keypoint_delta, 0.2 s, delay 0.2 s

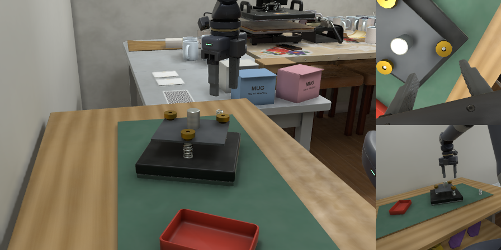R 83 255 880, 1 100 1, 66 -1 75, 63. Base. Camera 444, 0 37 93, 100 0 0

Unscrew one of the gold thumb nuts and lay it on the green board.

R499523523504500526498501471 B500500500
